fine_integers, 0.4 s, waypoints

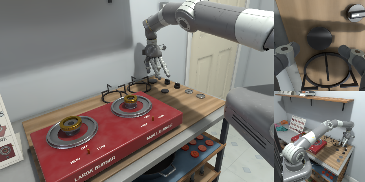R 778 257 896, 0 0 -100, -94 -35 0, 71, tips 0 -48 176, 30 125 157, 0 46 178, -30 124 157. Base. Camera -275 455 1289, 90 -8 -43, -12 -99 -6
77788,25727,89616,25783,-17927,-13,7093,0,-4816,17573,3034,12467,15707,0,4608,17809,-3034,12430,15741,0,0,0

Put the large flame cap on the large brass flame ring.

77604,25585,85590,25789,-17938,-10,7147,0,-4840,17569,3034,12383,15772,0,4641,17812,-3034,12459,15716,8,0,1
